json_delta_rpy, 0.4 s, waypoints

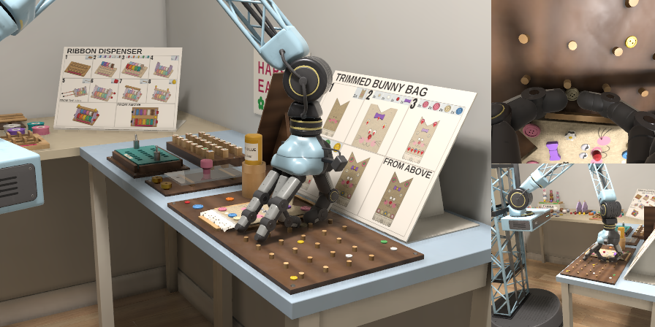R 638 -214 4, -4 -1 -100, -99 12 4, 11, tips 0 -19 157, 30 118 162, 0 15 160, -30 119 162. Base. Camera -202 -1001 426, 64 72 -26, 75 -66 0

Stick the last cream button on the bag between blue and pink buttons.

{"arm": {"position": {"x": -3.7, "y": 6.1, "z": 24.9}, "rotation": {"roll": -0.3, "pitch": -0.3, "yaw": 0.5}, "grip": 0.06, "thumb": {"thumb_x": 0.0, "thumb_y": 0.9, "thumb_z": 0.0}, "index": {"index_x": 0.0, "index_y": -1.2, "index_z": 1.2}, "middle": {"middle_x": 0.0, "middle_y": -1.3, "middle_z": -0.6}, "ring": {"ring_x": 0.0, "ring_y": 1.5, "ring_z": -1.1}}, "base": {"forward": -0.2, "left": 0.0, "turn_left": 0.0}}
